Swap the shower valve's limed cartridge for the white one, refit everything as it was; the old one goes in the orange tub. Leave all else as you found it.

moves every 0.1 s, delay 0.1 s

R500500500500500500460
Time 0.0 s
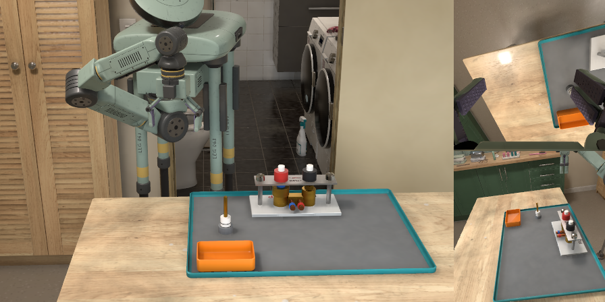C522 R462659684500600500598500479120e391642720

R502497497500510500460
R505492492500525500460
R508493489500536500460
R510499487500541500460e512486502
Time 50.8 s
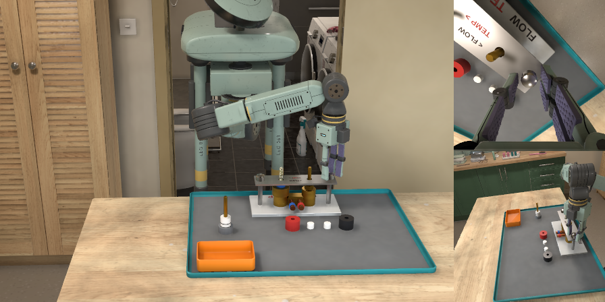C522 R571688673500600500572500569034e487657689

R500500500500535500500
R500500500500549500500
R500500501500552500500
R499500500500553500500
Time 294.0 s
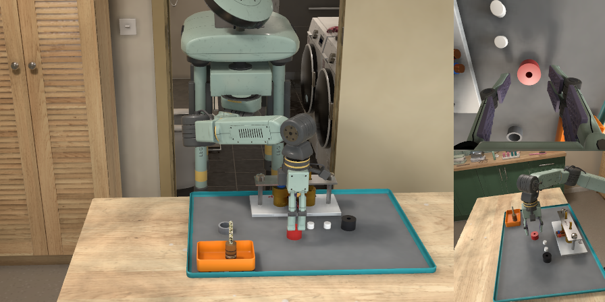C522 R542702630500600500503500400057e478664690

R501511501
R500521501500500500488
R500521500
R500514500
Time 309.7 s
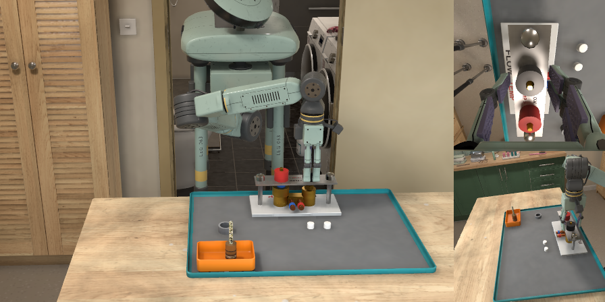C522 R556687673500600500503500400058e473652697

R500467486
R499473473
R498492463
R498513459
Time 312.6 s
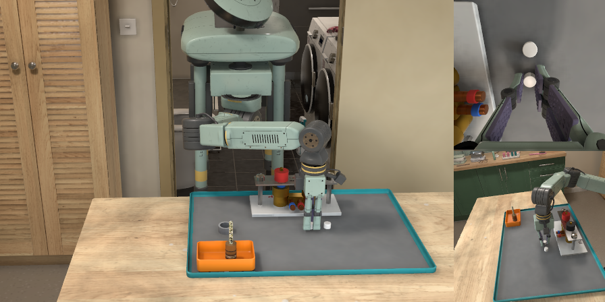C522 R555712642500600499503499400017e478666689

hold
hold
R499487501
R497473504
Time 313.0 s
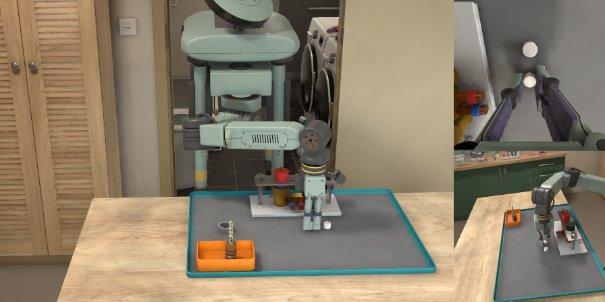C522 R554710643500600500503500400016e479665689

R493464511
R489462517
R486462522
R484464525
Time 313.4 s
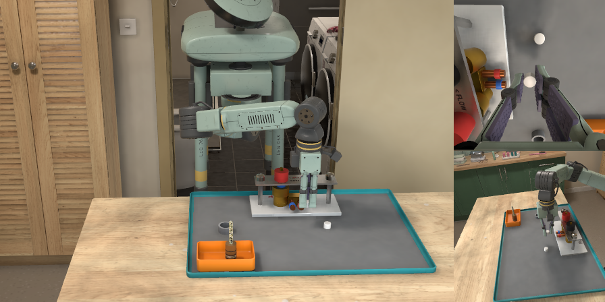C522 R551695648500600499503499400016e476659692

R483467528
R481469530
R480473531
R480478532
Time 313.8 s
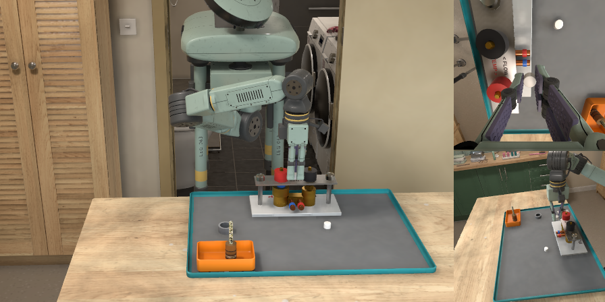C522 R543681661500600499503499400016e469651699

R482490528
R486501521
R493505512
hold
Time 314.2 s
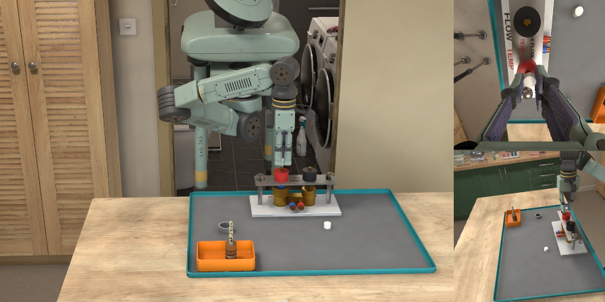C522 R536678672500600499503499400016e459650707

hold
hold
R500501500
R500503500
R500507500
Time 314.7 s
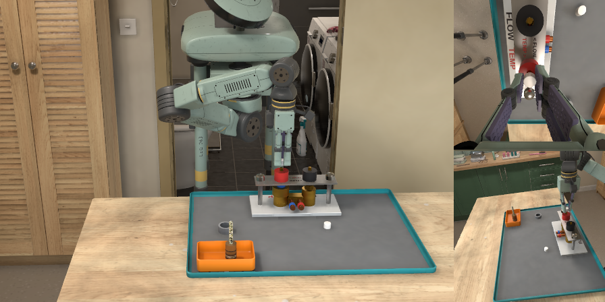C522 R536678672500600499503499400016e459650706

R500509500
R500509500
R500509500
R500510500
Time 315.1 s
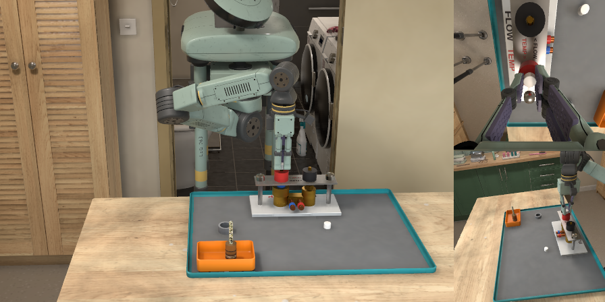C522 R537681672500600499503499400016e459651706

R500510500
R500512499
R500514499
hold
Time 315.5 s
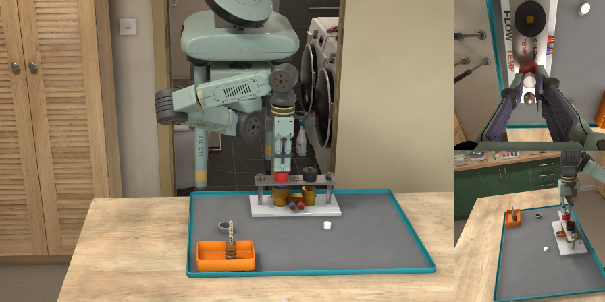C522 R536682672500600499503499400016e458652706

hold
R501509499
R501505499
R501504500
hold
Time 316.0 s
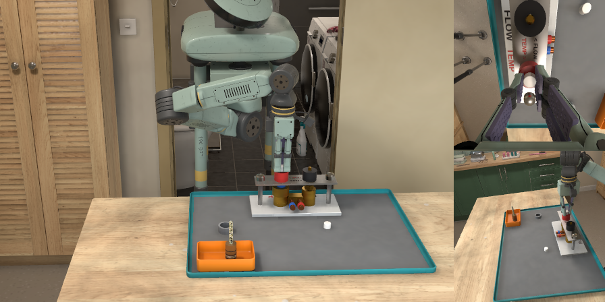C522 R536682672500600500503500400016e459652706

hold
R501504500500500500519
hold
hold
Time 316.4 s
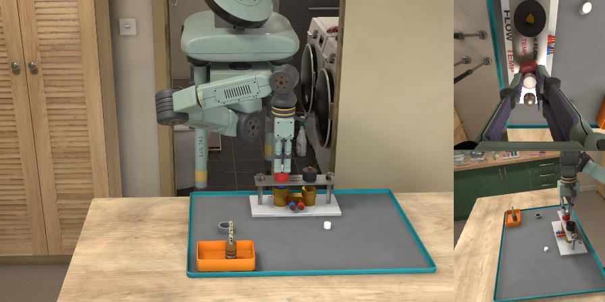C522 R537683672500600500503500400023e459652706

R500502500
hold
hold
hold
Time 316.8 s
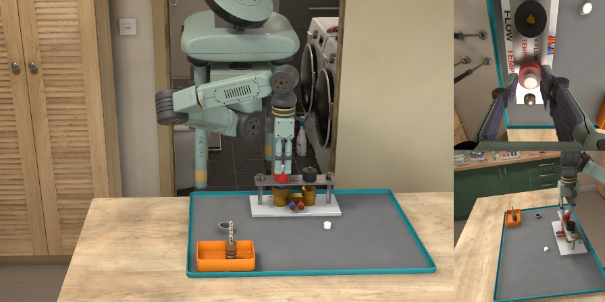C522 R537683672500600499503499400035e458652706

hold
R500496499
R500490499
R500487499
R500488500
